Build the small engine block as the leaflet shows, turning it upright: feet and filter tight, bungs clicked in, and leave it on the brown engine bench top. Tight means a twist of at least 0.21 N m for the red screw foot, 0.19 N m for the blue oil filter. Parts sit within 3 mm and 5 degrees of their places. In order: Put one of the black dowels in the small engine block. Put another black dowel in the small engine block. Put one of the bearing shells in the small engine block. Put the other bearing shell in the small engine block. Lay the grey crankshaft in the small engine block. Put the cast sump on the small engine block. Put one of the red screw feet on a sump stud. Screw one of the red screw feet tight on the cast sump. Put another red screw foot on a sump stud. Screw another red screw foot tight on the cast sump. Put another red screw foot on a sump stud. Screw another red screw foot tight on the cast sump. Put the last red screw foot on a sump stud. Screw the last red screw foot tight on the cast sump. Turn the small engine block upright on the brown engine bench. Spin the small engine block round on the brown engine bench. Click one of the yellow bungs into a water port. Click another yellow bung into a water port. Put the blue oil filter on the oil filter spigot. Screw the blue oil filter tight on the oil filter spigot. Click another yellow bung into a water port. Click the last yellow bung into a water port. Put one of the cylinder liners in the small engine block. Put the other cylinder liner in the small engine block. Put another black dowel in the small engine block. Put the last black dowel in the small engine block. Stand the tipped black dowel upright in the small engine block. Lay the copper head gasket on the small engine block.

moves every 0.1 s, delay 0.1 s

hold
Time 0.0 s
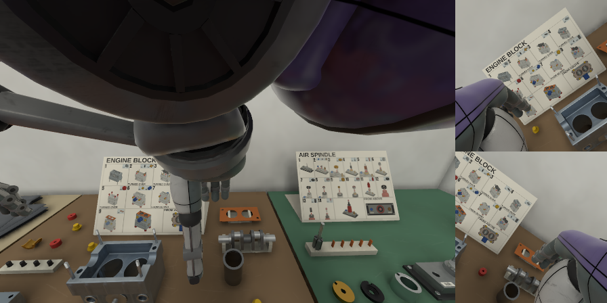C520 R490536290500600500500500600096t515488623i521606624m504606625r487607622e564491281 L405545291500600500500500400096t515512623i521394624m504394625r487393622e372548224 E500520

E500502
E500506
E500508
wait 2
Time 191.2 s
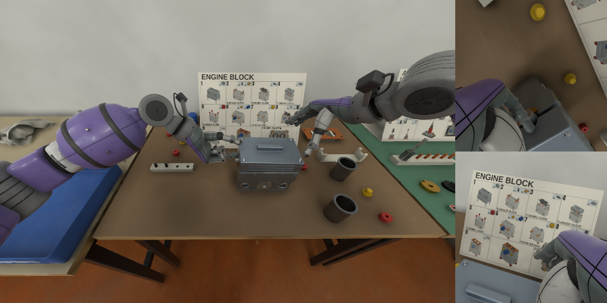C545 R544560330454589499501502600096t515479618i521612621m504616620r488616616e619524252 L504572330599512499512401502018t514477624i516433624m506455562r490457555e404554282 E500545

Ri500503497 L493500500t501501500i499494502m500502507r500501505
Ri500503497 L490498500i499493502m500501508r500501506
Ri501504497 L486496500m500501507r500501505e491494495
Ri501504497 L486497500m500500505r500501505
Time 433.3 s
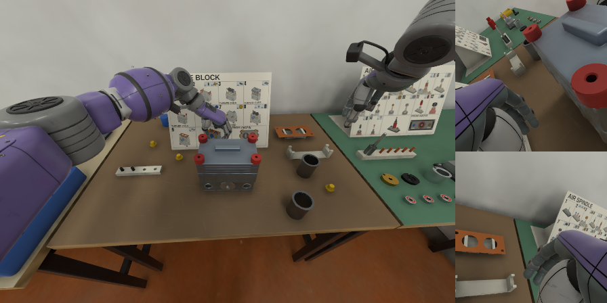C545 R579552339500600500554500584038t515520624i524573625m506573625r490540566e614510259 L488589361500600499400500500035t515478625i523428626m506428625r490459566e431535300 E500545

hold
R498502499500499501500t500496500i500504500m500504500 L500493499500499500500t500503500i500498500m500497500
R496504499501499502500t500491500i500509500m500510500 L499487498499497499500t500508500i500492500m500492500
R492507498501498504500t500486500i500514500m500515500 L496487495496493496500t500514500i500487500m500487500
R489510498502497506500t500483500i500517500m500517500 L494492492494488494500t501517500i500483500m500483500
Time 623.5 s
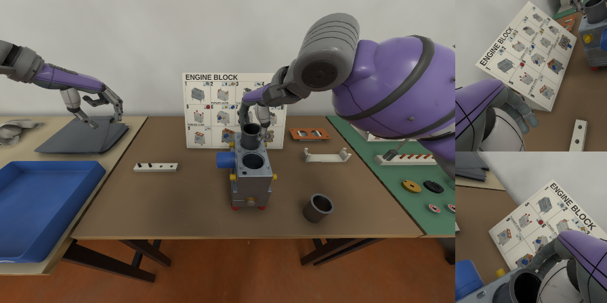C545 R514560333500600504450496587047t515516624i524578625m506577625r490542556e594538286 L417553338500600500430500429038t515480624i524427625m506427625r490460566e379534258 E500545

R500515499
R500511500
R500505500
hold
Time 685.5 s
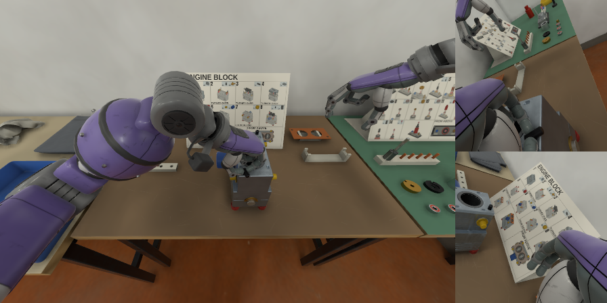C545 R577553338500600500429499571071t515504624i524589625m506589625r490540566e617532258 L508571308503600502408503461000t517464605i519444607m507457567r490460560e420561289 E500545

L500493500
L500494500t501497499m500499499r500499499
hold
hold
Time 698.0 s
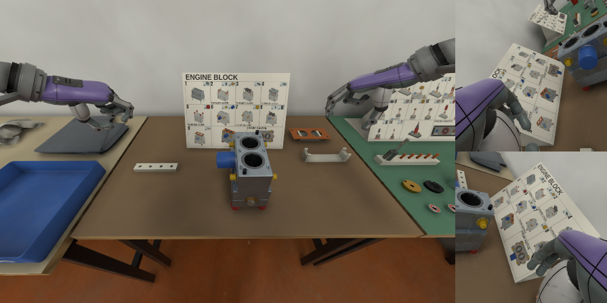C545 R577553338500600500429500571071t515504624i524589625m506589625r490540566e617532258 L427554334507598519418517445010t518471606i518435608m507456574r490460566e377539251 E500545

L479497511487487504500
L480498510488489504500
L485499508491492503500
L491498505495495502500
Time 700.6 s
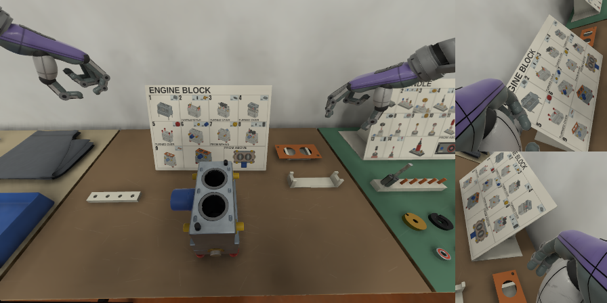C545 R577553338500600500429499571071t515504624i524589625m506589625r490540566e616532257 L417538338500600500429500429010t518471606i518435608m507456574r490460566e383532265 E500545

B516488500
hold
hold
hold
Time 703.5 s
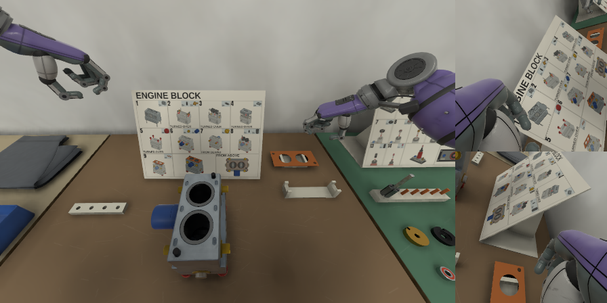C545 R571577346499600500407499537029t516517608i516578609m506544574r490540566e609541268 L417538338500600500429500429010t518471606i518435608m507456574r490460566e383532266 E500545

R489539513500481499500i501495499e475511526
R489539513500481500500t500501500i500495500e472509526
R491534512501483500500t500499500i500497500
R493526509501487499500t500499500
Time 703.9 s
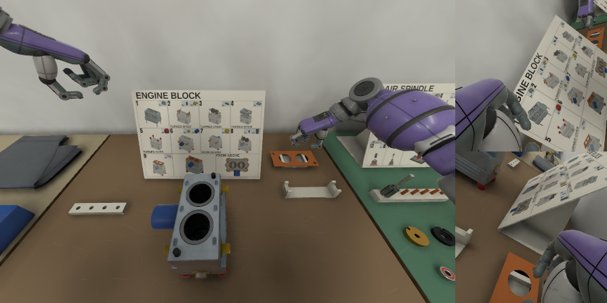C545 R566595352499600500400499507018t517524607i517569607m506544574r490540566e596547282 L417538338500600500429500429010t518471606i518435608m507456574r490460566e383532266 E500545

R495517506500492499500i500499500
R498508503t500503499i501497499m500500499r500500499
R500503501501499500500t500502500i500499500m500499500r499500500
Rt500502500i500498500m500499500r500500499
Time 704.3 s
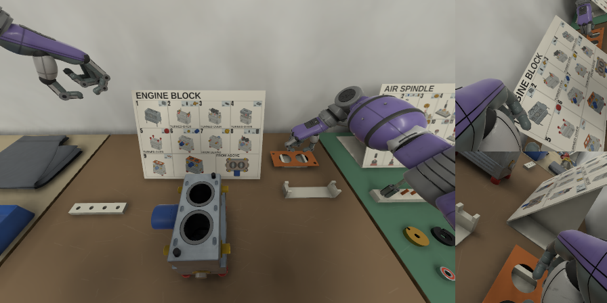C545 R564600354500600500400500500016t517525606i518567607m506543574r490540566e591548285 L417538338500600500429500429010t518471606i518435608m507456574r490460566e383532266 E500545

Ri499501500m500500501r500500501
Rt500501500i500501500
R499503500
R498506500
R498512500500499499500
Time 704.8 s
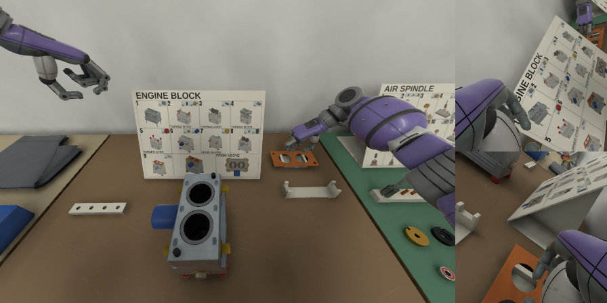C545 R564601354500600500400500500015t517526606i517568607m506543575r490540567e591549285 L417538338500600500429500429010t518471606i518435608m507456574r490460566e383532266 E500545

R498516500r500500499
R498518500
R499516500
R499513500
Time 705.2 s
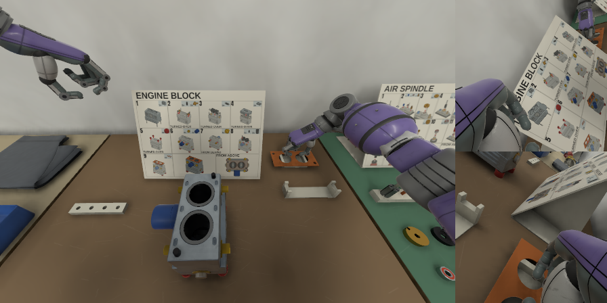C545 R564607354501600500400501499015t517526606i517568607m506543575r490540566e588552286 L417538338500600500429500429010t518471606i518435608m507456574r490460566e383532266 E500545

R500508500
hold
hold
hold
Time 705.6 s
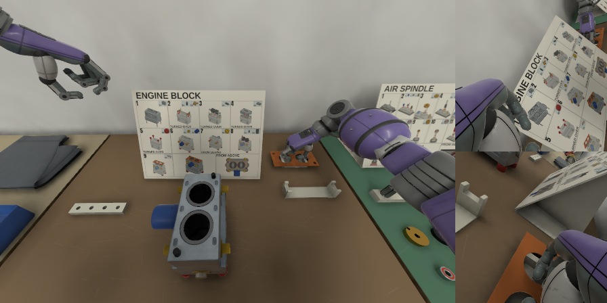C545 R563610354501600500400501499015t517526606i517568607m506543575r490540566e588553286 L417538338500600500429500429010t518471606i518435608m507456574r490460566e383532266 E500545

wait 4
Rt500505500i500495500
hold
hold
Ri501495500
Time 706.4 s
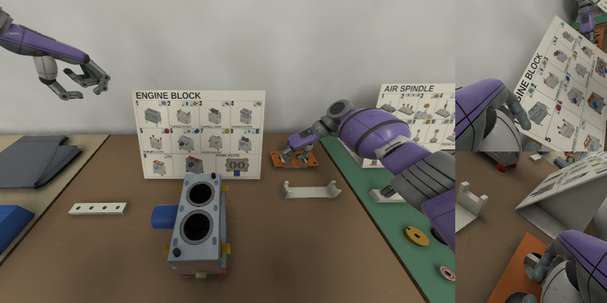C545 R563610354501600500400501499009t517530606i518564608m506543575r490540566e588553286 L417538338500600500429500429010t518471606i518435608m507456574r490460566e383532266 E500545

Ri501495500
Rt501502500
Rt501503500i500501500
Rt500504500
Rt500500499i500497499m500500499
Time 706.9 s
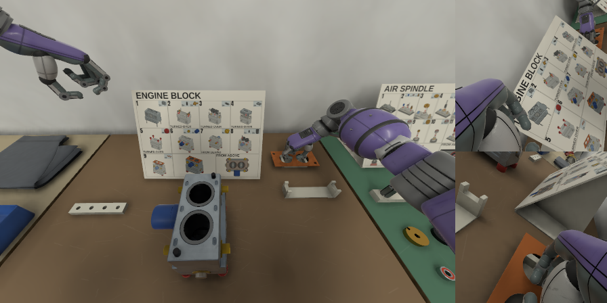C545 R563610354501600500400501499005t518532607i518561608m506543575r490540566e588553286 L417538338500600500429500429010t518471606i518435608m507456574r490460566e383532266 E500545

Rt500502498i500494498m500500497r500500498
R500497500r500500497
R500492499m500500497
R500488500t501504499m500500497r500500497
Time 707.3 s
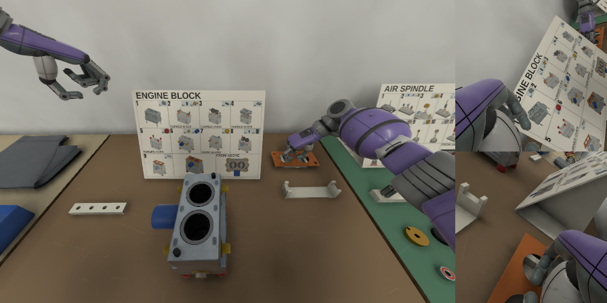C545 R564609353501600500400501499004t517533606i518559608m506543572r490540563e589552285 L417538338500600500429500429010t518471606i518435608m507456574r490460566e383532265 E500545

R500487500i501496499m500500497
R499489500m500500497r500501498
R500494500
hold
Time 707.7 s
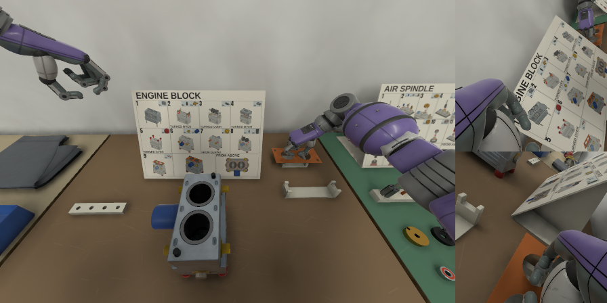C545 R563605354501600501400501499003t518533607i519559608m506543568r490541561e590551285 L417538338500600500429500429010t518471606i518435608m507456574r490460566e383532266 E500545

hold
hold
R499493500
R500485500
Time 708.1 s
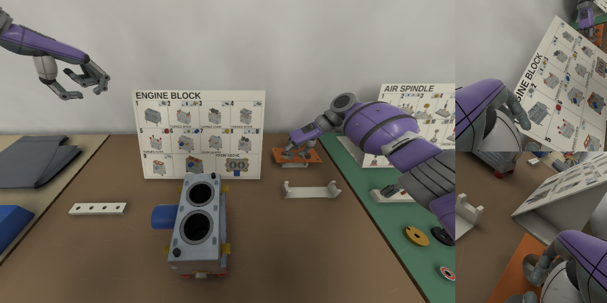C545 R563604354501600500400501499003t518533607i519559608m506543568r490541561e590551285 L417538338500600500429500429010t518471606i518435608m507456574r490460566e383532266 E500545

R500474500
R500467500
R500470500
R500481500e503489502
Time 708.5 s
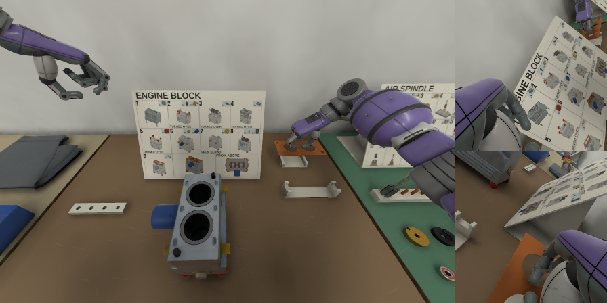C545 R563592354501600501400501499003t518533607i519559608m506543568r490541561e592546285 L417538338500600500429500429010t518471606i518435608m507456574r490460566e383532266 E500545

R500490500499500500500
hold
hold
hold
B496502500
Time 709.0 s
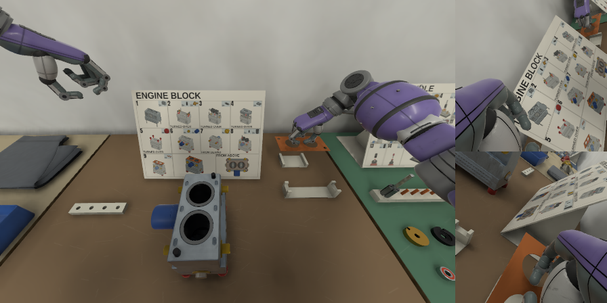C545 R563589354501600500400501499003t518533607i519559608m506543568r490541561e592544285 L417538338500600500429500429010t518471606i518435608m507456574r490460566e383532266 E500545

B486505500
B472510500
B459515501
B450519501
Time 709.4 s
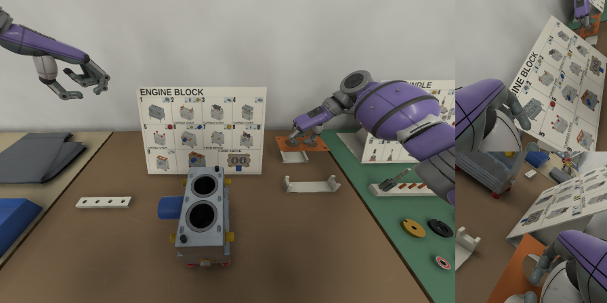C545 R563590353500600499400500499003t518533607i519559608m506543568r490541561e593544287 L417538338500600499429499429010t518471606i518435608m507456574r490460566e383532267 E500545

B447521501
B448520500
B452518500
B463514500
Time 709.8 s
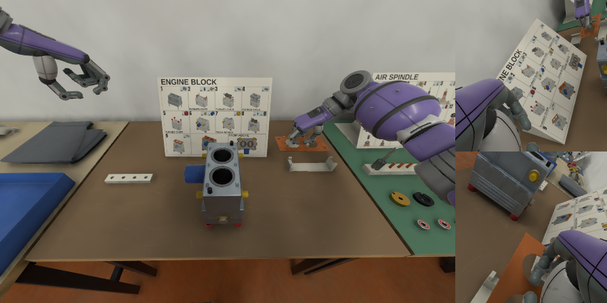C545 R563589354501600500400501499003t518533607i519559608m506543568r490541561e593544288 L417538338500600500429500429010t518471606i518435608m507456574r490460566e384532268 E500545

B475509501
hold
hold
hold
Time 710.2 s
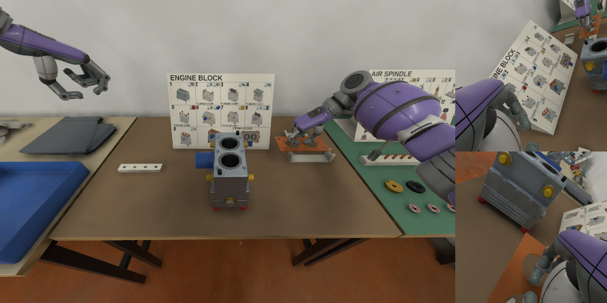C545 R563589354501600500400501499003t518533607i519559608m506543568r490541561e592544286 L417538338500600500429500429010t518471606i518435608m507456574r490460566e383532266 E500545

R500493501 B499501500
R498482498500501500500
R492471495501505500500
R486466494500510500500
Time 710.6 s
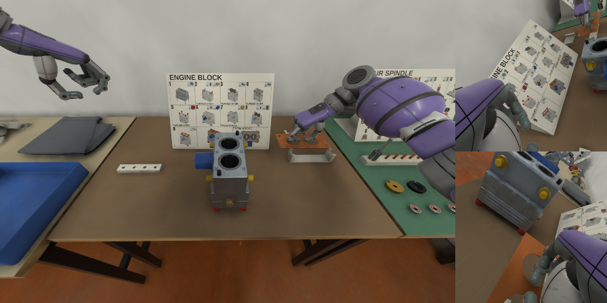C545 R562583353501600500400501502003t518533607i519559608m506543568r490541561e594543285 L417538338500600500429500429010t518471606i518435608m507456574r490460566e383532266 E500545

R481471492500514499500
R475479488500517500500
R473486486500519500500
R473488487500519500500
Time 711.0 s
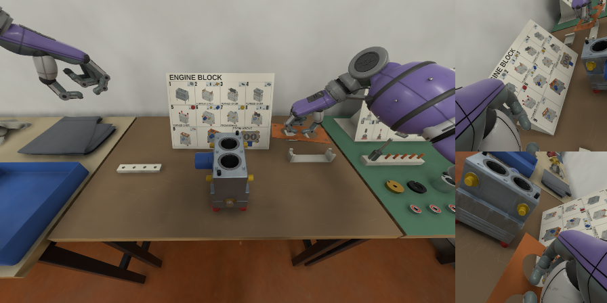C545 R554574349502600500402502522003t518533607i519559608m506543568r490541561e599541281 L417538338500600500429500429010t518471606i518435608m507456574r490460566e383532266 E500545

R474490488500519500500e511495490
R474490488500519500500
R473489487500519500500
R473489487500519501500
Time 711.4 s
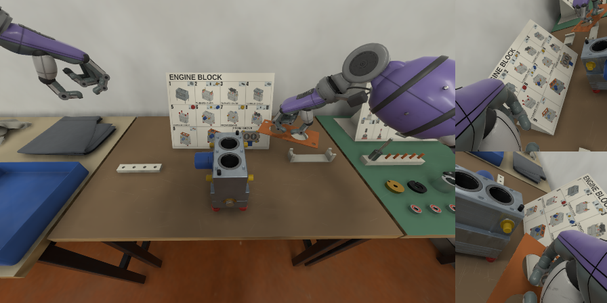C545 R543569344503600500412503548003t518533607i519559608m506543568r490541561e603540276 L417537338500600500429500429010t518471606i518435608m507456574r490460566e383532266 E500545

R474490487500519501500
R474490488500519500500
R473489488500519500500
R473489488500519500500
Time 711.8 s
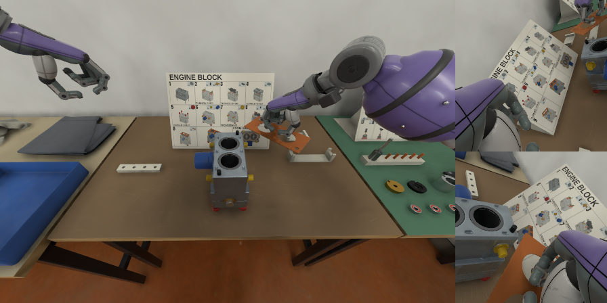C545 R531565338503600499429502571003t518533607i519559608m506543568r490541561e603538277 L417537338500600500429500429010t518471606i518435608m507456574r490460566e383532266 E500545

R474489488500519500500
R473490487500519499500
R473489487500519499500
R473489487500519500500
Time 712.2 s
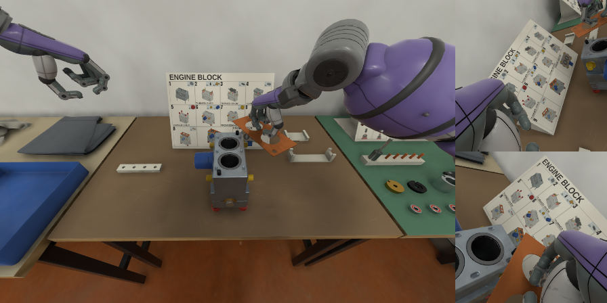C545 R520561333503600499451502587003t518533607i519559608m506543568r490541561e598536283 L417537338500600500429500429010t518471606i518435608m507456574r490460566e383532266 E500545

R473489488500519500500e472487521
R473490488500519499500
R473491488500519499500
R474495488500518500500e465486518
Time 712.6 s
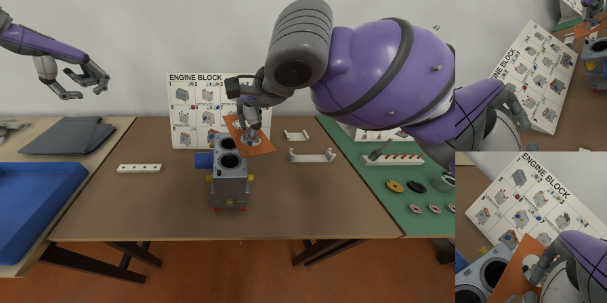C545 R509557328503600498478502597003t518533607i519559608m506543568r490541561e586531292 L417538338500600500429500429010t518471606i518435608m507456574r490460566e383532266 E500545

R478508490500515500500e473482512
R483520492500512499500e481485508
R492523495e492494503
R498518499500502500500
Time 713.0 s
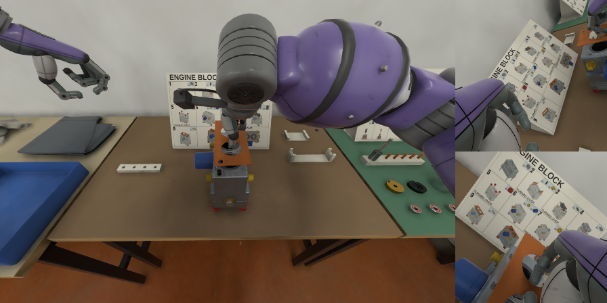C545 R500561324504600498498502600003t518533607i519559608m506543568r490541561e574525298 L417538338500600500429500429010t518471606i518435608m507456574r490460566e383532266 E500545

R500510500
R500504500
hold
hold
R501504501501500501500
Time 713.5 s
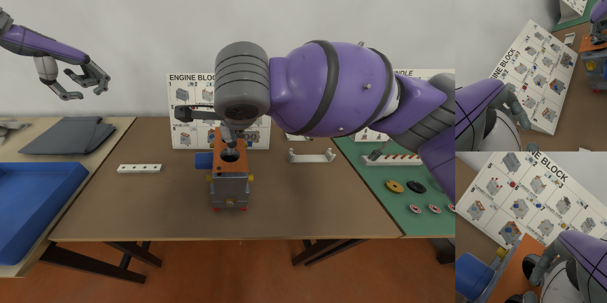C545 R500565324504600498499502600003t518533607i519559608m506543568r490541561e574527298 L417538338500600500429500429010t518471606i518435608m507456574r490460566e383532266 E500545

R501508501502500502500
hold
hold
hold
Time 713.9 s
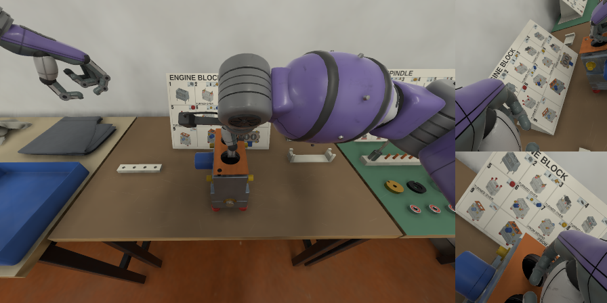C545 R500568324502600499499501600003t518533607i519559608m506543568r490541561e575528297 L417538338500600500429500429010t518471606i518435608m507456574r490460566e383533265 E500545

R499500501
R499501501
hold
R499502500
R500503500
